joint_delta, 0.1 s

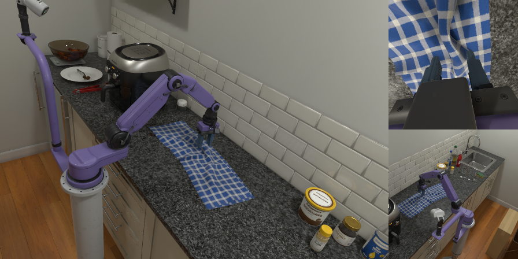R joints -5 11 41 86 0 53 -86, 573 -27 56, 0 1 -100, 99 -17 0, 46. Camera -245 -765 809, 60 60 -53, 77 -62 16

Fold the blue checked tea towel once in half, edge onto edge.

R516507513477497511507500
